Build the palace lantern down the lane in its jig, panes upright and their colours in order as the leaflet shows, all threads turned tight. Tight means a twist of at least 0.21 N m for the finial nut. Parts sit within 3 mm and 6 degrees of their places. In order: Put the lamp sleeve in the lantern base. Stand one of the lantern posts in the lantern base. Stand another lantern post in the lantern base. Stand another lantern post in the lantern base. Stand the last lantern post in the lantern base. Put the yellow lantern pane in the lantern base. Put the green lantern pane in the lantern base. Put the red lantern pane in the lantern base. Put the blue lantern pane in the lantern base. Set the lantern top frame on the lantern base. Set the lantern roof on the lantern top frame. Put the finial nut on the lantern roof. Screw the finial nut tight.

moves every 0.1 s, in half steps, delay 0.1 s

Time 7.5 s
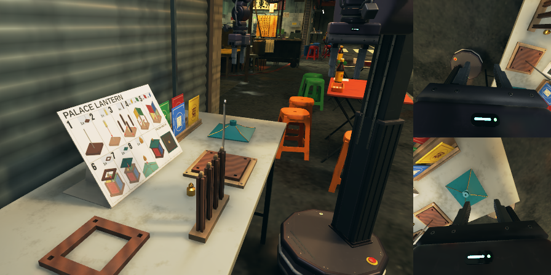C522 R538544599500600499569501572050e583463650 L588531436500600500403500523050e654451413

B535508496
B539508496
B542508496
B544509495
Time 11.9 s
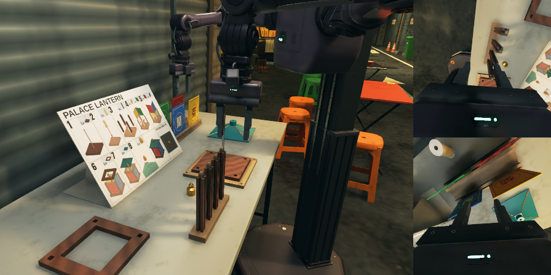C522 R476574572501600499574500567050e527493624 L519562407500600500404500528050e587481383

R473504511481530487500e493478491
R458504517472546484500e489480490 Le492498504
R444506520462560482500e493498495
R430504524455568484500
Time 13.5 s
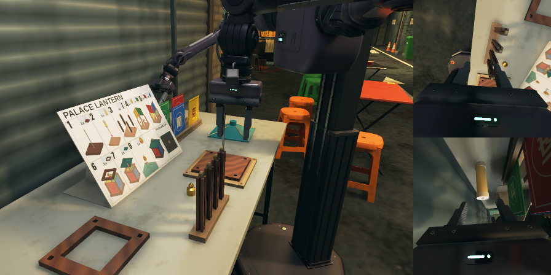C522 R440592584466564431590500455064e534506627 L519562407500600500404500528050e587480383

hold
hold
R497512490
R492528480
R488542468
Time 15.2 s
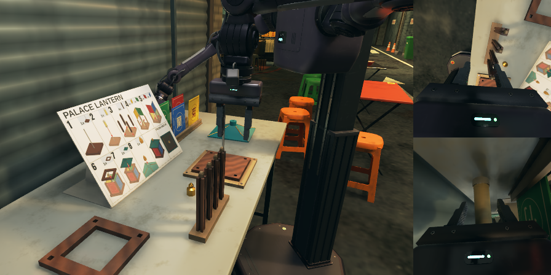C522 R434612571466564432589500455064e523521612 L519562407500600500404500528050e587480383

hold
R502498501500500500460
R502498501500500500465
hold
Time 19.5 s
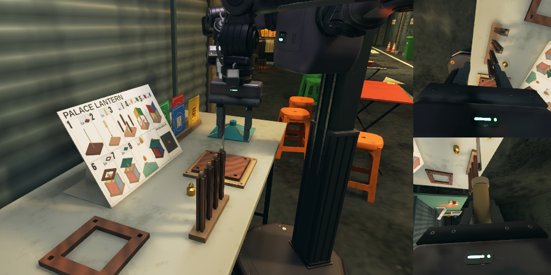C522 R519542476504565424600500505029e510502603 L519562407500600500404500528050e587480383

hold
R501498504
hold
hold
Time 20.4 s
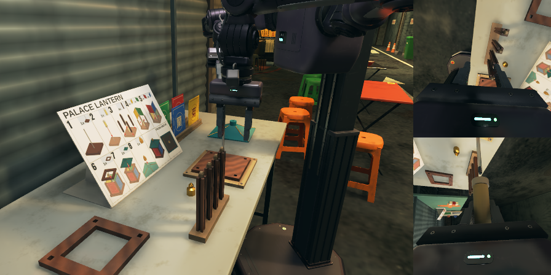C522 R518545476504565424600500505029e511504604 L519562407500600500404500528050e587480383

R503522503
R504516501499500502500
R504510501
hold
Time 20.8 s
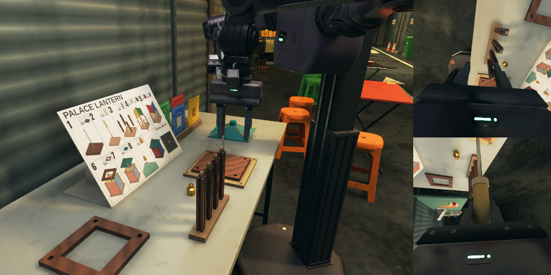C522 R519550477504564423600500505029e512507605 L519562407500600500404500528050e587480383

R501498503
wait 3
R501500503
R501502503
R501504503
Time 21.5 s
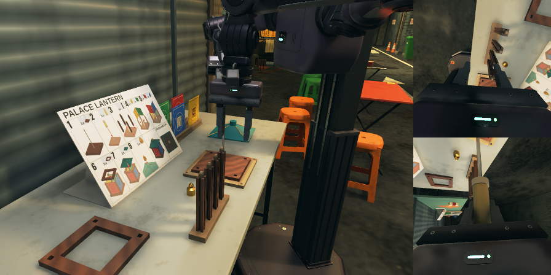C522 R519550477503564423600501505029e512507605 L519562407500600500404500528050e587480383

R503508503
R503510503
R501508503
hold
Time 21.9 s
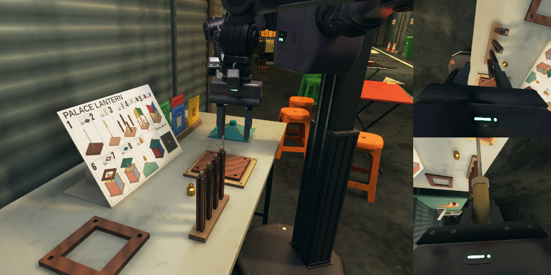C522 R519551477503564423600501505029e513507605 L519562407500600500404500528050e587480383

hold
R501500503
R501494503
R503492503
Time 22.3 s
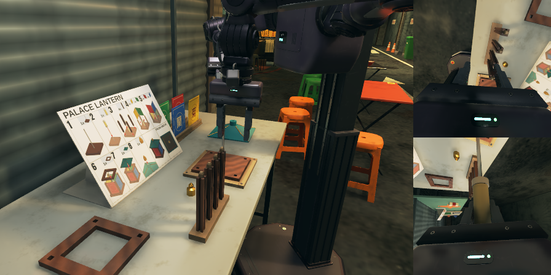C522 R519551477504564424600500505029e512507605 L519562407500600500404500528050e587480383

R503492503
hold
hold
hold
R502500501
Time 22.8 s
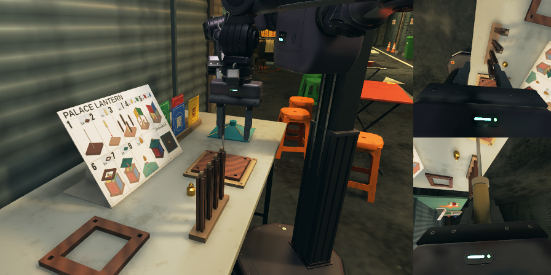C522 R519550477503564423600501505029e512507605 L519562407500600500404500528050e587480383

hold
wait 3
R503500503
R503502503
R503504503
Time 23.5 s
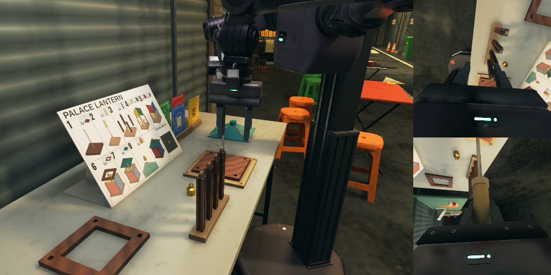C522 R519550477503564423600501505029e512507605 L519562407500600500404500528050e587480383

R501506503
R501508503
R503506503
hold
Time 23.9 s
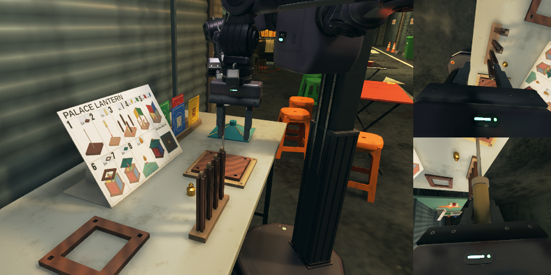C522 R519552477504564423600501505029e513508605 L519562407500600500404500528050e587480383

hold
hold
R499500502
R499502502
R502510501
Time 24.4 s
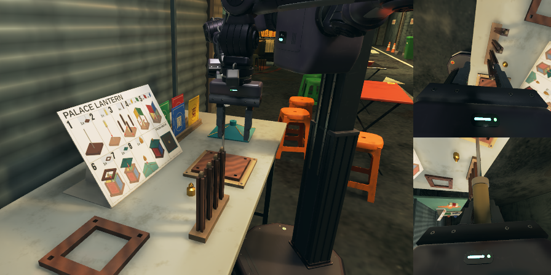C522 R519553477503564423600501505029e513508605 L519562407500600500404500528050e587480383

R502522501
R501544503e506514502
R501560503 Le496508499
R501560503
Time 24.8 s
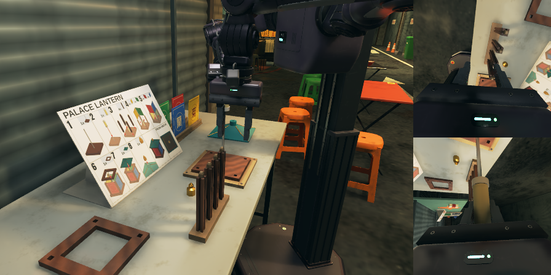C522 R519560477504564424600501505029e514512605 L519562407500600500404500528050e587481383

R503550503
R501536503
R503522503
R501510503
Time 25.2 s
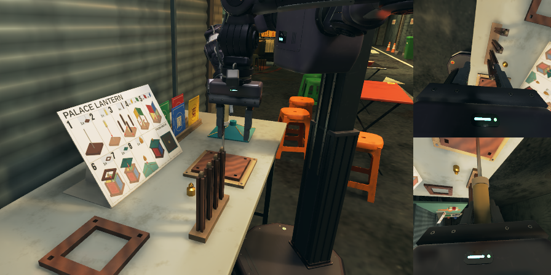C522 R519570477504564423600501505029e516516605 L519562407500600500404500528050e587481383

R501502503
hold
hold
R501512503
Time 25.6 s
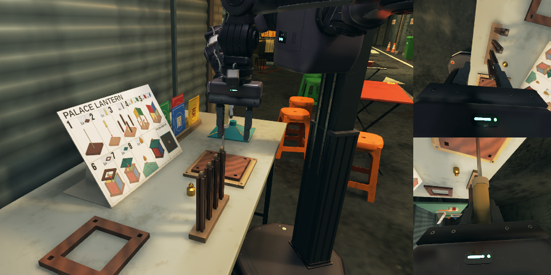C522 R519571477503564423600501505029e516516605 L519562407500600500404500528050e587481383

R501530503
R502550501
R501564503
R503570503e506526489
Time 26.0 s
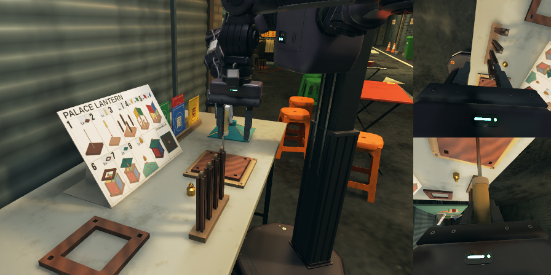C522 R519582477504564423600500505029e517521604 L519562407500600500404500528050e587481383

R503572503e505524487
R501572503
R501570503
R503558503
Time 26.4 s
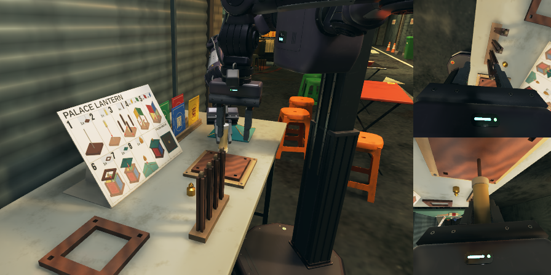C522 R519599477504564423600500505029e519527601 L519562407500600500404500528050e587481383

R503544503
R501532503
R501522503
R501510503
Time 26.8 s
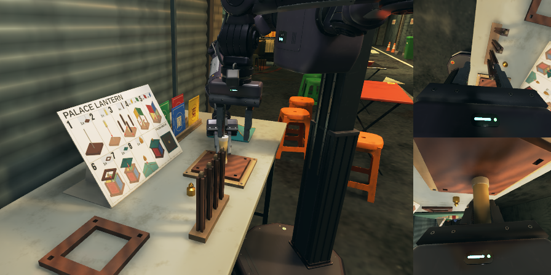C522 R519607477503564423600501505029e520531599 L519562407500600500404500528050e587481383

hold
hold
R501502503500500500533
hold
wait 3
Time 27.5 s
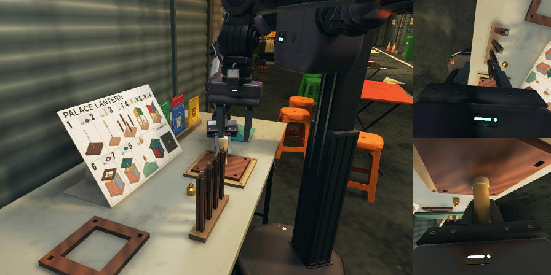C522 R519607477503564423600501505033e520531599 L519562407500600500404500528050e587481383

hold
hold
hold
hold
hold
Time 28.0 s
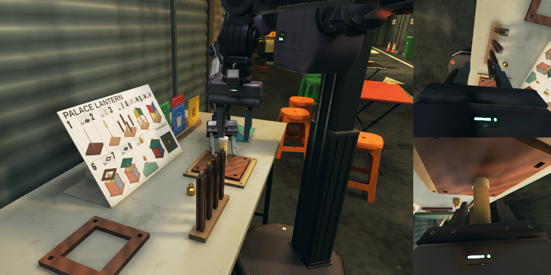C522 R519607477503564423600501505062e520531599 L519562407500600500404500528050e587481383

R501488515 L500502517500502500500e488488504
R500476530 L496506535500504500486e476480508
R498462548 L490510562500506500500e459470515
R496450564500500500500 L488518587498508499500e442476519
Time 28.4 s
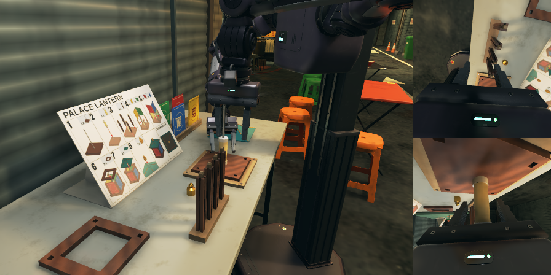C522 R519602482503564423600501505062e522527605 L517564414500600501405500531050e582477384

R487450576508500501500 L488526585497508501500e439488523
R476458585517500500500 L490534569500506500500
R462462593523500500500 L494534540502504501500
R453464602532498501500e510436538 L499532515
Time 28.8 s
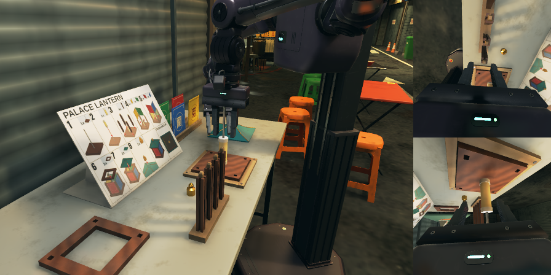C522 R513592502503572431600500505062e526514618 L514571429500600499407501536036e571476389

R449464605533498501500e507438528 L503518503
R451464608533500501500
R449462611535500502500
R450462610536500500500
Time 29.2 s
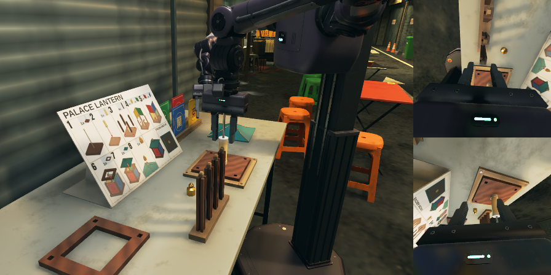C522 R501584525502588452600501505062e529502625 L515573429500600500407500536036e570478389

R448464609536500500500
R447462611535500502500
R448460609535500502500
R450462610536500500500e488468493
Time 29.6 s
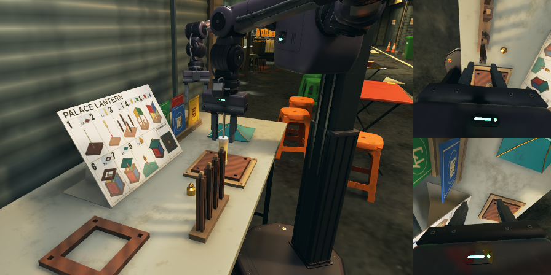C522 R490576550501597476600501505062e531496626 L514573429500600500407500536036e570478389

R453462602532500501500e483458489 Le495502502
R457464591529500502500e483460488 Le495502502
R469474569523500500500e485470488
R481484542515500501500e487478489 Le494496504
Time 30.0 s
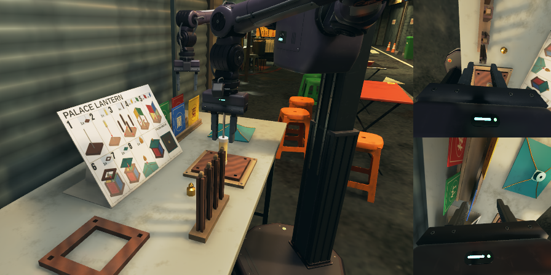C522 R481569570501600496600500505062e529488625 L515573429500600500407500536036e570478388

R491490520508500501500e490486492
hold
hold
hold
hold
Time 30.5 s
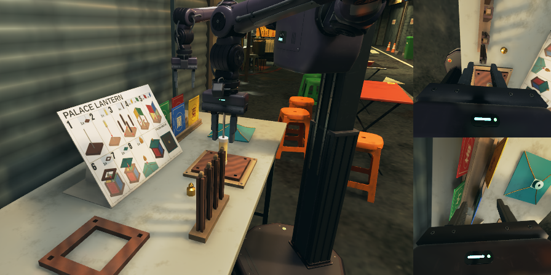C522 R479568572500600500600500505062e528487625 L515573429500600500407500536036e570477389

R503500499
R503500497
hold
R503498497
hold
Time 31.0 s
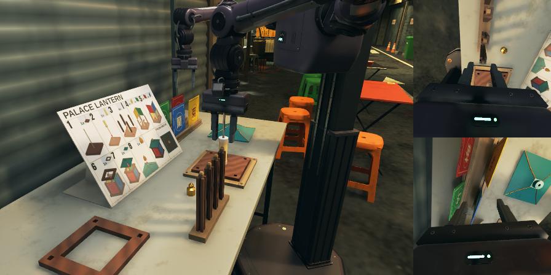C522 R479568572500600500600500505062e528487624 L515573429500600500407500536036e570477389

hold
L500516500
L500536500
L500554500
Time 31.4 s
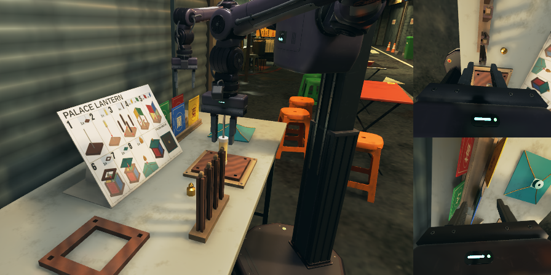C522 R479568572500600500600500505062e528487624 L514577429500600500407500536036e569479389

L498566499
L501558498
L503540499
L504520499
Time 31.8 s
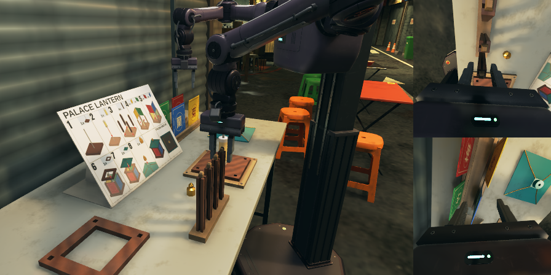C522 R479568571500600500600500505062e528487624 L514590429500600500407500536036e565484390

hold
hold
L502500501500500500464
hold
